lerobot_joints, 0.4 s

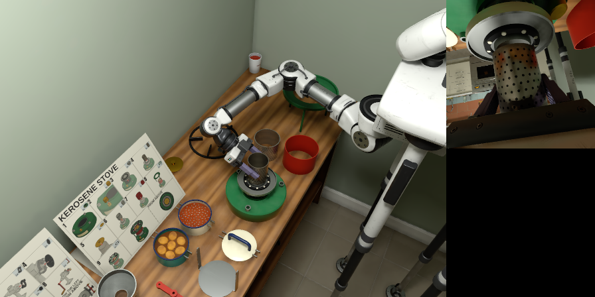R joints 23 95 -100 96 147 -104 68, 536 197 985, -84 -10 -53, 12 -99 -1, 73. Torso joints 663. Base. Camera 179 1006 2042, 36 -57 -74, -85 -53 -1
{"j1.pos": 23.1, "j2.pos": 94.7, "j3.pos": -99.9, "j4.pos": 96.4, "j5.pos": 146.7, "j6.pos": -104.1, "j7.pos": 67.5, "grip.pos": 66, "t1.pos": 662.8, "forward.pos": 0.0, "left.pos": 0.0, "turn_left.pos": 0.0}

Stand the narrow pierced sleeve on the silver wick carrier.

{"j1.pos": 23.3, "j2.pos": 93.4, "j3.pos": -100.9, "j4.pos": 96.5, "j5.pos": 145.1, "j6.pos": -103.5, "j7.pos": 66.9, "grip.pos": 57, "t1.pos": 662.8, "forward.pos": 0.0, "left.pos": 0.0, "turn_left.pos": 0.0}
